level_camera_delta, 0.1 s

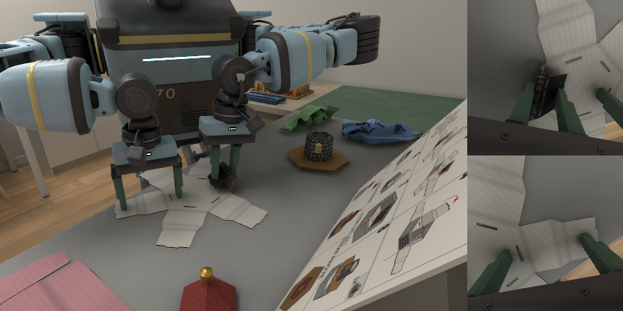R -170 322 476, -2 100 -1, -92 -2 -39, 98. L -26 300 538, -11 99 -5, -92 -12 -38, 30. Base. Camera 337, -1 44 90, 100 1 0

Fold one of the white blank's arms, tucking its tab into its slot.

R500508500499500503502 L497508498504500491499
